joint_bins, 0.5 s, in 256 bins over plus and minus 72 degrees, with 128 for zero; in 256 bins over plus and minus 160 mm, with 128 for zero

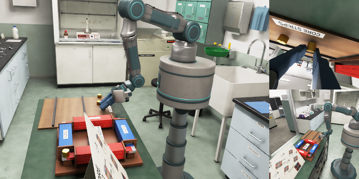R joints -40 68 127 16 -64 5, 466 283 921, 71 27 -65, -36 93 0, 25. Torso joints 415. Base. Camera 172 1477 1492, 9 -93 -35, -99 -12 6

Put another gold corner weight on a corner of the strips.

128 122 132 128 130 127 0 128 128 128 128
